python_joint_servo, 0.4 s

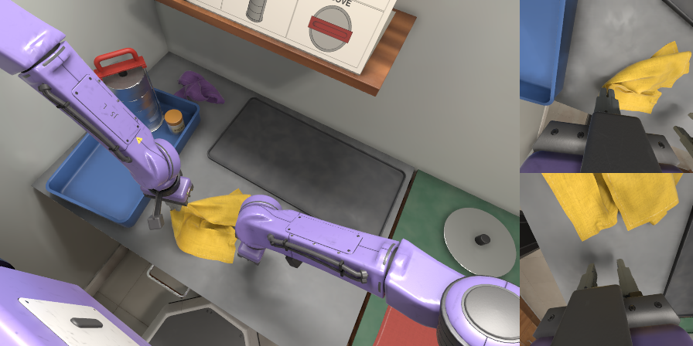R joints 88 15 60 105 -81 -72 14, 370 -6 69, 0 0 -100, 99 15 0, 39. L joints 124 29 18 129 -87 -37 114, 348 213 93, 0 1 -100, 35 -94 -1, 2. Torso joints 833. Base. Camera 219 -79 798, 40 22 -89, 55 -84 4
right.servo_j([1.538, 0.265, 1.046, 1.830, -1.406, -1.255, 0.247])
right.gripper.move(0.039)
left.servo_j([2.162, 0.506, 0.321, 2.247, -1.523, -0.649, 1.988])
left.gripper.move(0.002)
torso.move(0.833)
base.move(0.000, 0.000, 0.000)

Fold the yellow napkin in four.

right.servo_j([1.514, 0.205, 1.039, 1.815, -1.442, -1.245, 0.233])
left.servo_j([2.163, 0.507, 0.321, 2.248, -1.524, -0.649, 1.987])
left.gripper.move(0.000)
